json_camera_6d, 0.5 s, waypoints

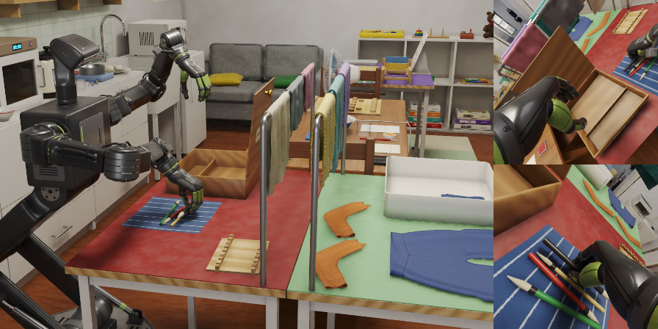R -178 140 1973, 0 95 31, 99 3 -10, 0, tips 16 42 123, 22 53 125, 4 49 124, -12 47 121, -27 52 109. L -191 -244 2208, 1 95 31, -84 -16 52, 50, tips 15 -14 124, 21 -79 126, 4 -80 126, -12 -80 122, -28 -81 109. Base. Camera 1527, -1 -95 -30
{"right": {"position": [-0.178, 0.140, 1.973], "rotation": [0.102, -0.305, 0.947, 0.995, 0.031, -0.097], "gripper": 0.000, "thumb": [0.016, 0.042, 0.123], "index": [0.022, 0.053, 0.125], "middle": [0.004, 0.049, 0.124], "ring": [-0.012, 0.047, 0.121], "little": [-0.027, 0.052, 0.109]}, "left": {"position": [-0.191, -0.244, 2.208], "rotation": [-0.545, 0.267, -0.795, -0.838, -0.158, 0.522], "gripper": 0.050, "thumb": [0.015, -0.014, 0.124], "index": [0.021, -0.079, 0.126], "middle": [0.004, -0.080, 0.126], "ring": [-0.012, -0.080, 0.122], "little": [-0.028, -0.081, 0.109]}, "base": [0.000, 0.000, 0.000]}

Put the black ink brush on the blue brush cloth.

{"right": {"position": [-0.179, 0.144, 1.973], "rotation": [0.102, -0.297, 0.950, 0.995, 0.030, -0.097], "gripper": 0.000, "thumb": [0.018, 0.052, 0.120], "index": [0.021, 0.045, 0.122], "middle": [0.004, 0.048, 0.123], "ring": [-0.012, 0.047, 0.121], "little": [-0.027, 0.050, 0.109]}, "left": {"position": [-0.191, -0.244, 2.208], "rotation": [-0.545, 0.267, -0.795, -0.838, -0.158, 0.522], "gripper": 0.050, "thumb": [0.015, -0.015, 0.124], "index": [0.021, -0.079, 0.126], "middle": [0.004, -0.080, 0.125], "ring": [-0.012, -0.080, 0.122], "little": [-0.028, -0.081, 0.109]}, "base": [0.000, 0.000, 0.000]}
